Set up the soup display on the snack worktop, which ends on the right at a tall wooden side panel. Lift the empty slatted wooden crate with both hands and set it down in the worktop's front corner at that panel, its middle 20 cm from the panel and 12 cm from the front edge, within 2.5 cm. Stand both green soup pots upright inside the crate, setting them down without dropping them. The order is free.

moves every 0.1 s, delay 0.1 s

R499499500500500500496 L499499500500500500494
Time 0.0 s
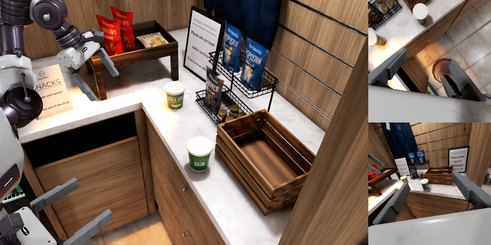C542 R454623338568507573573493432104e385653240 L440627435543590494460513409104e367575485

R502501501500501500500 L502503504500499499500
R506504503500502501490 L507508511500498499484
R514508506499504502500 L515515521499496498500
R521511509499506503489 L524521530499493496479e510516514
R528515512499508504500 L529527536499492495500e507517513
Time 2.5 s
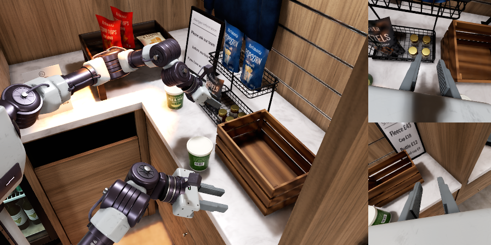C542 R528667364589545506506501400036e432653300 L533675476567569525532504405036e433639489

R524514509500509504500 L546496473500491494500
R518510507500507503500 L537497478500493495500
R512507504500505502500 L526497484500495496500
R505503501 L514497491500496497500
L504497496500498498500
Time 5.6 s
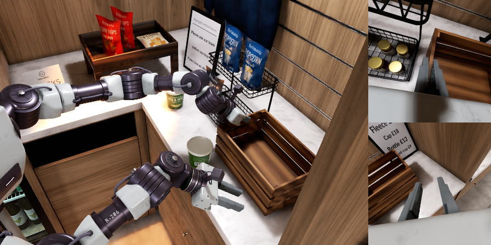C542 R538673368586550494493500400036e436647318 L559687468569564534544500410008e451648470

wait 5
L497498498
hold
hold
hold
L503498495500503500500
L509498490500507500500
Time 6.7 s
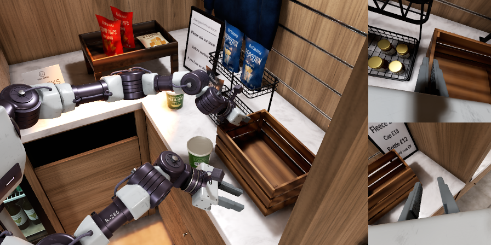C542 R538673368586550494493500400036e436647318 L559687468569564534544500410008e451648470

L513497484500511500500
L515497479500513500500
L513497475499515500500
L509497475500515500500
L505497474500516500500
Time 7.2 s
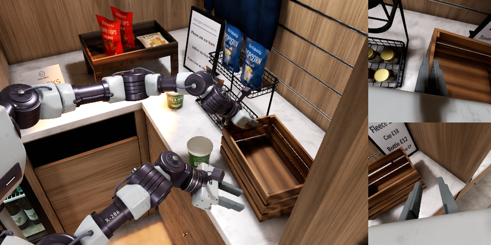C542 R538673368586550494493500400036e436647318 L566687461573564522528500404008e453647468

L502497475499516500500
L497497475499516500500
L493498474500516500500
L488498474500515500500
L486497475500514499500
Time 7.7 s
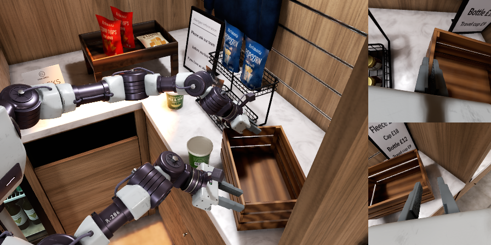C542 R538673368586550494493500400036e436647318 L567687450576565504505500400008e453647468

L486498478499513500500
L488498484500509500500
L492498491
L495498495500503500500
hold
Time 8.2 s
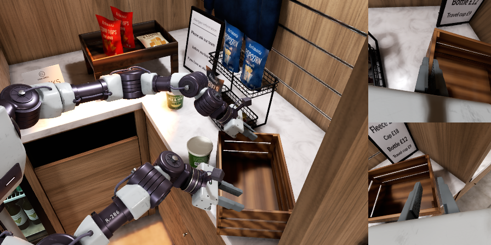C542 R538673368586550494493500400036e436647318 L563687442577564494492500400008e450648471

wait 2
L497497500500501500500
R498500499
R501506498
R505514497500501500500
R509521496 L498497499
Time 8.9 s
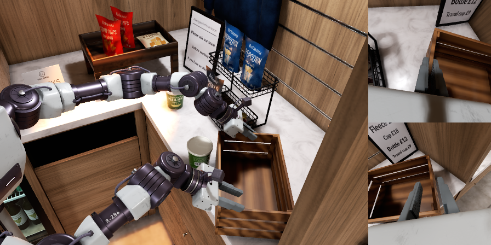C542 R539674368586550494494500400036e436647318 L563687442576564493491500400008e450648472

R510525497500501500492
R509522497
R506515498
R502507498
hold
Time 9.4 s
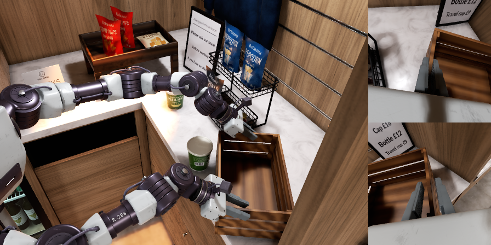C542 R544684367586550493492500400028e435648323 L563687442576564493491500400008e450648472

hold
R497498499500500500472 L497498499
hold
hold
hold
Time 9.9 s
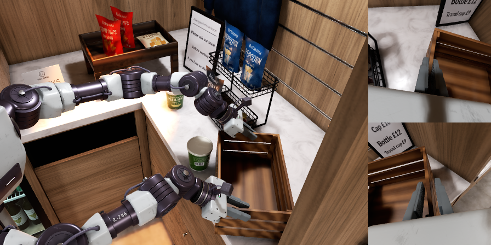C542 R544685367586550493492500400021e435648323 L563687442576564493491500400008e450648472

hold
hold
hold
hold
hold
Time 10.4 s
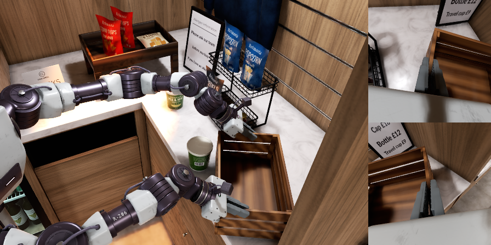C542 R544685367586550492491500400008e435648324 L563687442576564493491500400008e450648472

hold
R497489499 L498487499
R498478498 L498476499
R499464495500499499500 L500463495
R500460490 L501459491
R502466486 L502465487
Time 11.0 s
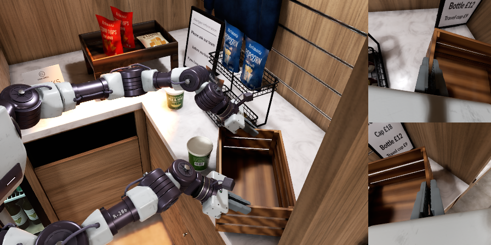C542 R545679366586551492491500400008e436645323 L563680442576565493491500400008e452645471

R503478485 L503477486
R501489489 L502489490
hold
hold
hold
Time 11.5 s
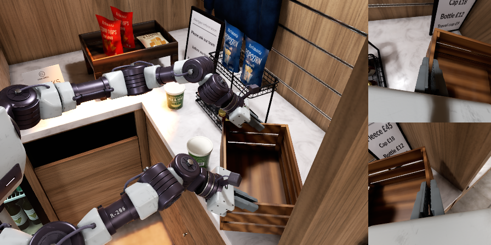C542 R547669361586550493491500400008e437640320 L565671437576564493491500400008e456640466

L497497500
R500498495500498500500 L496497497500499500500
R505499490500495500500 L495498494500496500500
R512499484500491500500 L492499489500493500500
R517500479500488499500 L487500484500489500500
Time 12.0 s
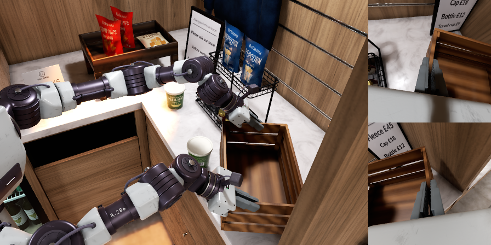C542 R548669361586550495494500400008e437639320 L564671437576565495493500400008e456640466

R517503477500485499500 L480503481499487499500
R512508478500484499500 L472508481499486499500
R505515483500487500500 L471514485500489500500
R500523491500492500500 L479521491500493500500
R497526496 L489526497
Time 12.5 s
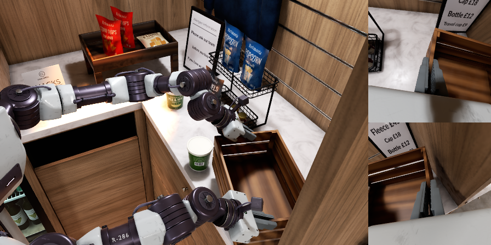C542 R556673351586550514516501401008e437639313 L556674429576564512516500401008e458644461

R496526499499499500500 L494527500
R496520500 L496521501
R496514498 L496514499
R495508497 L496507498
hold
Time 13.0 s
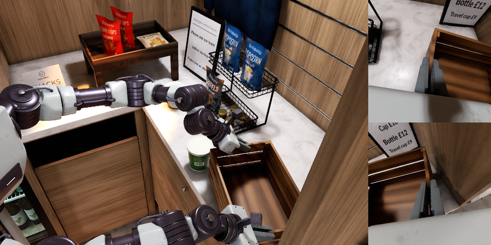C542 R557685351585550517519500402008e436645315 L554686429575565514519500402008e456650462

L497499498
hold
hold
R496499499
hold
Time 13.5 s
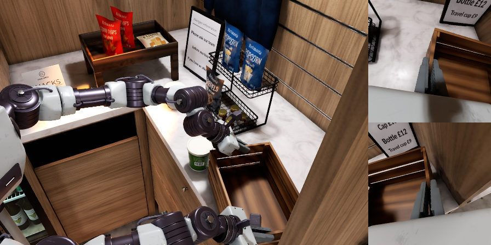C542 R557685351585550516519500402008e436645315 L553687429575565514518500402008e456650462

hold
hold
R496498499
hold
hold
hold
R496498499500500500528
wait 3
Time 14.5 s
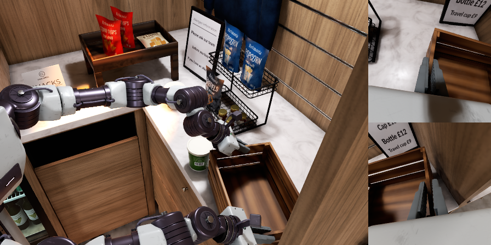C542 R557685351585550516519500402019e436645315 L553687428575564514518500402008e456650462

hold
hold
hold
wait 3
R495498499
R494498499
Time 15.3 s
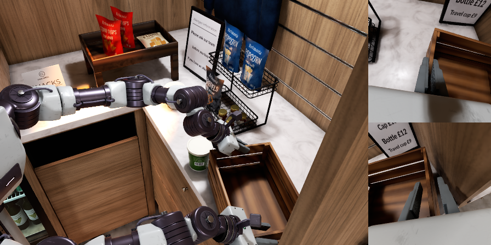C542 R557685351585550516519500402036e436645315 L553687428575565514518500402008e456650463

hold
hold
hold
R492491498
R486481497
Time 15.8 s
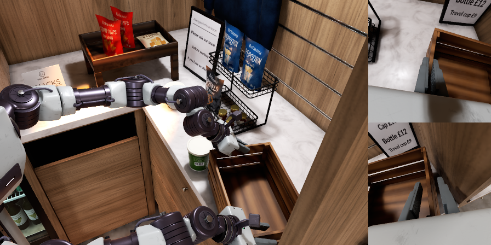C542 R556685351585550516519500402036e436645314 L553687428575565514518500402008e456650463

R479467495
R474456494500499500514
R470450492500497500500
R469448488500496500531 L497498499
R469447485500495500500 L494498498500497500500
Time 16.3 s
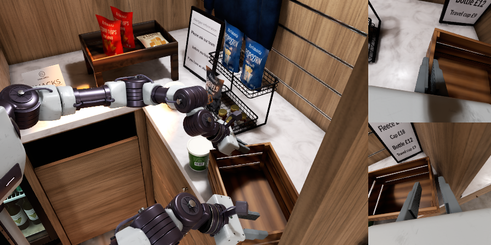C542 R545667348585550518521500402044e434642298 L553687428575565514518500402008e456650463

R470448483500494501535 L490498498500494500500
R470448483500493501500 L485498498500490500500
R471450483500493501532 L484498498500488500500
R476460487500494501500 L486499498500489500500e510500482
R482471491500496501500 L489498498500490499500e510492485
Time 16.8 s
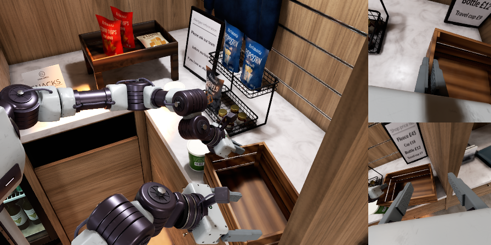C542 R531642340583550526530499405089e430630284 L548687427573565522528500404008e458651459

R486478494500497501500 L492497494500492499500e513474489
R487478495500497500506 L492498496500492500500e514458490
R487480493 L491499498500492500500e512455490
R488480492501498500500 L490499501500491500500e510460487
R490486494 L492498502501492500500e509474485
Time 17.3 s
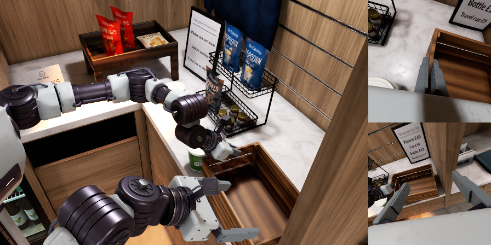C542 R525631337581550530535500406104e428623279 L544687426571564529538499407008e462638456

R494493497500499500500 Le506488488
hold
hold
hold
L498498500
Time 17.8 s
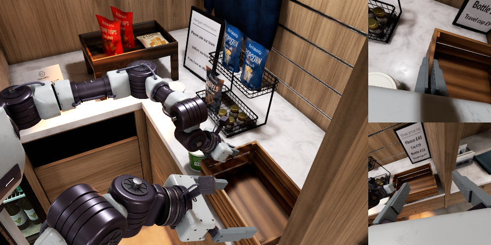C542 R524629336581550531536500407104e427621278 L543687427569564533543500410008e464631453

hold
R499499499
hold
hold
R498499499
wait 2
L498499500500499500528
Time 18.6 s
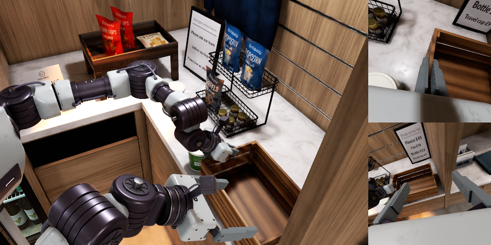C542 R524629336581550531536500407104e427621278 L543687427569564533543500410008e464631453

hold
hold
hold
hold
hold
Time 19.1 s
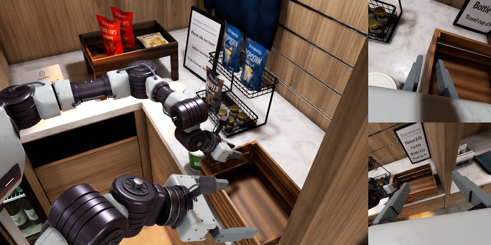C542 R524629336581550531536500407104e427621278 L543687427569564533543500410035e464631453

hold
hold
L495489497e502483495
L491478495e501464493
L485463492e499444489
L478456492500501500530e493437491
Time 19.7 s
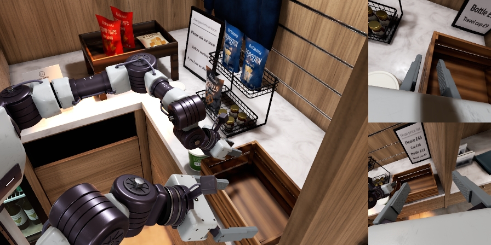C542 R525629336581550531536500407104e427621278 L542682426569564533543500410036e464625452

L466460500500503501500e484444507
L455473510500507502540e477459522
L447489519500510502540e471473536
L445500522499511502540e467482543
L447507522499511502540e467497545
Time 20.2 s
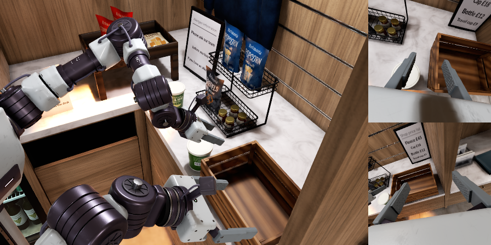C542 R524629336581550531536500407104e427621278 L523669429572565525533500406066e455600459

L452509518499511502533
L462509512500508502500
L474506508500506502500
L486503503501503501500
hold
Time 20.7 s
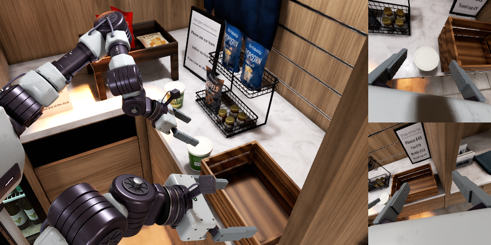C542 R524629336581550531536500407104e427621278 L504673437573567514519499402104e441603478

hold
hold
R498499500
L498499500
L498500500
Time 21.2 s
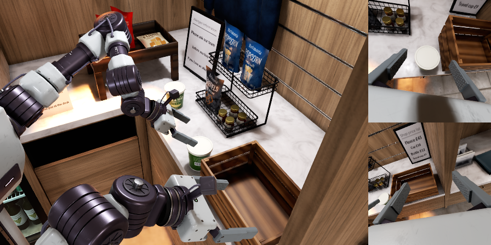C542 R524629336581550531536500407104e427621278 L504673437573567514519500402104e440604479

L500506499
L502515499
L505527499
L508534499
L514538500
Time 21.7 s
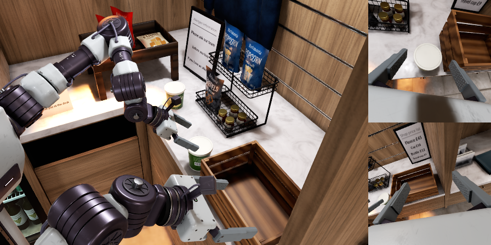C542 R524629336581550531536500407104e427621278 L506681437573567514519500402104e442607479

L520536502
L522530504e501531506
L520522504e499527506
L515515503
L511509502
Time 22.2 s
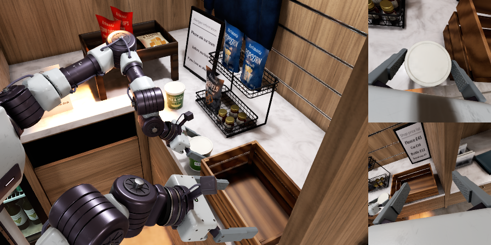C542 R524629336581550531536500407104e427621278 L516697438573567515520500402104e445620480

L506504500
hold
hold
L498498499500500500476
hold
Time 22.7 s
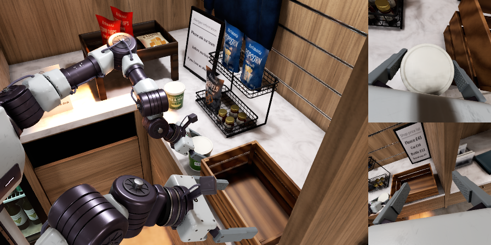C542 R524629336581550531536500407104e427621278 L519699439573567514519500402104e445622480

hold
hold
hold
hold
hold
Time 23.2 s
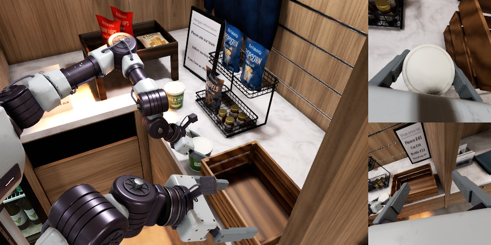C542 R524629336581550531536500407104e427621278 L519699439573567515519500402091e445622480

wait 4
L499499500
hold
hold
L498499500
hold
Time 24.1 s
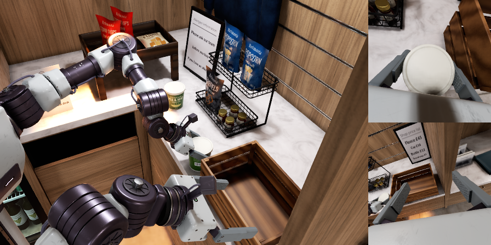C542 R524629336581550531536500407104e427621278 L519699439573567514519500402089e445622480

hold
L498491500
L498481500
L499467499
L499458499
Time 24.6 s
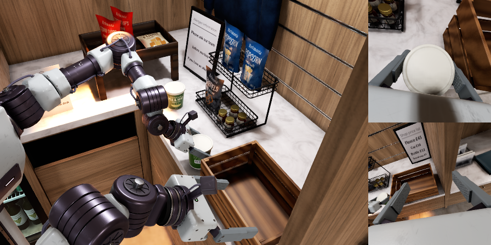C542 R525629336581550531536500407104e427621278 L519694439573567514519500402089e444621481

L499450499
L499446498
L499445498e498476496
L502447496500500500500e498471493
L507453490e502468487
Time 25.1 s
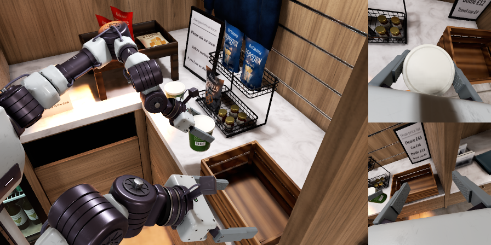C542 R524629336581550531536500407104e427621278 L519670439573567514519500402089e442612481

L511462485e507467479
L512475483e509472478
L510487486e508482482
L505494492
hold
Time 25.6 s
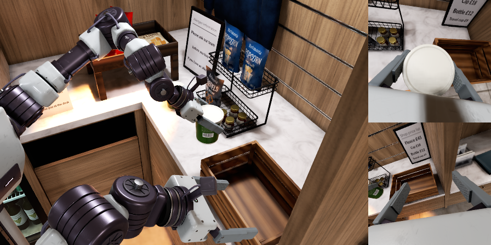C542 R524629336581550531536500407104e427621278 L524657432573567514519500402089e443598473

hold
hold
hold
hold
hold
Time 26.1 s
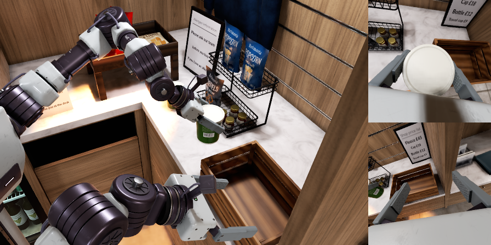C542 R524629336581550531536500407104e427621278 L524657432573567514519500402089e443598473

L498499498
hold
L498499499
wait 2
L504499491
L512499483
